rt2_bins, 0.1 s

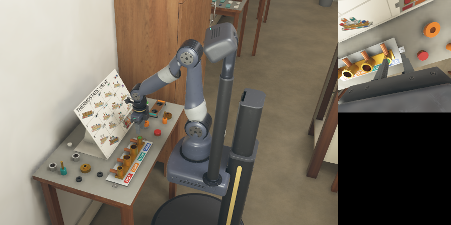R 357 6 91, 0 0 -100, -7 -100 0, 37. Base. Camera -205 1280 1218, 25 -77 -59, -95 -32 3

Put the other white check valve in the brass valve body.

0 134 107 126 128 128 116 169 128 128 128
